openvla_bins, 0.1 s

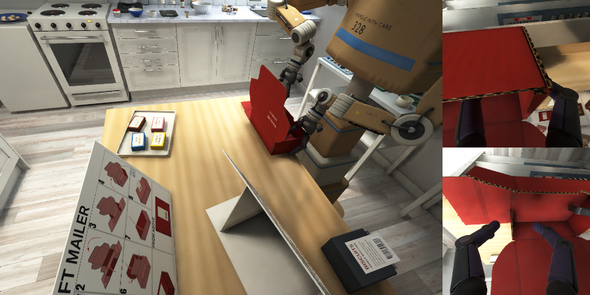R 257 -229 995, -40 80 44, 33 57 -75, 58, tips 0 -37 146, 0 37 146. L 287 -3 891, -49 76 44, 28 61 -74, 56, tips 0 38 146, 0 -35 146. Base. Camera 1465, 6 -71 -70

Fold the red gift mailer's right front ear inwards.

136 124 130 115 124 122 120 128 128 128 128 128 128 128 128 128 128 128 128 146 128 128 128 128 128 128 128 128 128
